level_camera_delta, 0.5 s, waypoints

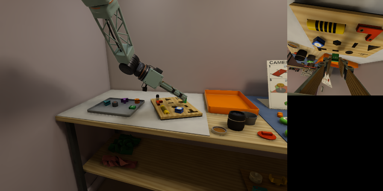R 202 242 782, 82 56 10, -12 0 99, 31. Base. Camera 327, -1 29 96, 100 4 0

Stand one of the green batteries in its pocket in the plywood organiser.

R509518499501500493494 B500500500
